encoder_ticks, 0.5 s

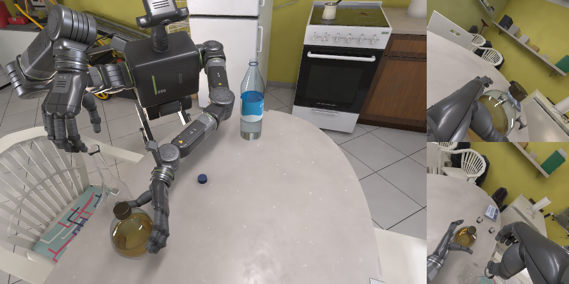R joints 142 40 -87 78 -107 107 -116, 618 -301 1050, 0 0 -100, 82 -57 0, 50, tips 15 17 124, 21 80 125, 4 82 125, -12 83 122, -27 85 109. L joints 97 -16 -86 45 2 -27 160, 730 -292 839, 30 -93 -21, -95 -30 0, 96, tips 15 33 109, 21 -127 110, 4 -127 111, -13 -128 107, -30 -123 86. Torso joints 95. Camera 1121 -207 1376, -71 28 -65, 41 91 -7
3661,2504,1064,2931,836,3261,723,50,15,17,124,21,80,125,4,82,125,-12,83,122,-27,85,109,3147,1871,1074,2564,2069,1743,3871,96,15,33,109,21,-127,110,4,-127,111,-13,-128,107,-30,-123,86,95

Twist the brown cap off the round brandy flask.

3590,2358,997,2725,760,3271,895,55,15,12,124,21,82,126,4,82,125,-12,83,122,-27,85,109,3079,1866,1119,2557,1978,1753,3874,96,15,28,114,21,-118,117,4,-120,116,-13,-121,113,-29,-118,92,95
